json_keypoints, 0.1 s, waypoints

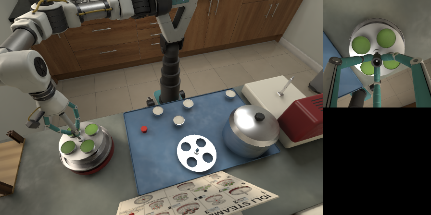R 501 -612 181, 0 0 -100, -89 -45 0, 19, tips 0 -16 200, 14 8 199, -13 7 199. Base. Camera 922 -424 734, -58 21 -79, 36 93 -1
{"arm": {"points": [501.1, -611.2, 300.8, 518.6, -603.0, 180.8, 483.8, -620.4, 180.8], "thumb": [0.0, -16.4, 199.9], "index": [13.9, 7.8, 199.1], "middle": [-13.2, 7.3, 199.4]}, "base": [0.0, 0.0, 0.000]}

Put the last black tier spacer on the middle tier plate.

{"arm": {"points": [501.5, -611.8, 280.8, 511.8, -606.3, 160.8, 490.6, -617.1, 160.8], "thumb": [0.0, -10.4, 198.1], "index": [5.8, 4.1, 197.2], "middle": [-4.5, 2.0, 196.3]}, "base": [0.0, -0.2, 0.000]}
